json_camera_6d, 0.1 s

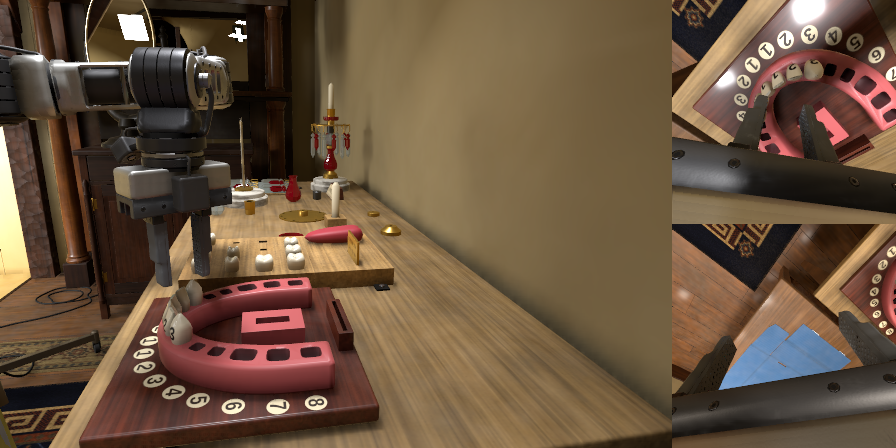R -328 -46 196, -1 96 26, 46 -23 86, 110. L -177 53 490, -1 97 26, 71 -18 68, 35. Base. Camera 298, 1 -97 -26
{"right": {"position": [-0.328, -0.046, 0.196], "rotation": [-0.887, -0.132, 0.442, 0.461, -0.228, 0.858], "gripper": 0.110}, "left": {"position": [-0.177, 0.053, 0.490], "rotation": [-0.707, -0.190, 0.682, 0.708, -0.175, 0.685], "gripper": 0.035}, "base": [0.000, 0.000, 0.000]}

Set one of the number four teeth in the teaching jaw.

{"right": {"position": [-0.328, -0.046, 0.196], "rotation": [-0.887, -0.131, 0.442, 0.461, -0.227, 0.858], "gripper": 0.110}, "left": {"position": [-0.188, 0.041, 0.539], "rotation": [-0.628, -0.214, 0.748, 0.778, -0.159, 0.608], "gripper": 0.035}, "base": [0.000, 0.000, 0.000]}
